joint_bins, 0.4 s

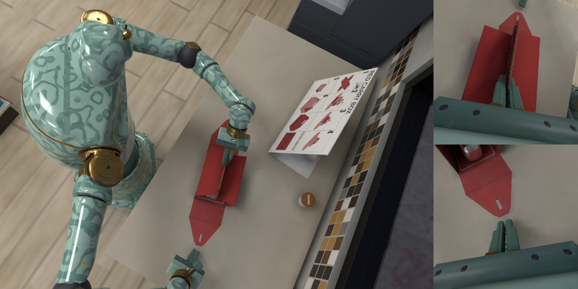R joints 71 110 -94 103 -48 54 -110, 342 -499 20, 40 53 -75, 80 -61 0, 4. L joints 88 -7 -74 61 -106 85 -75, 490 -196 102, -24 -59 -77, -92 38 0, 4. Torso joints 243. Base. Camera 295 -476 1180, 15 30 -94, 98 -14 11

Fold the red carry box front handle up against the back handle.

128 129 128 128 128 128 128 16 130 133 135 144 121 135 138 0 128 128 128 128
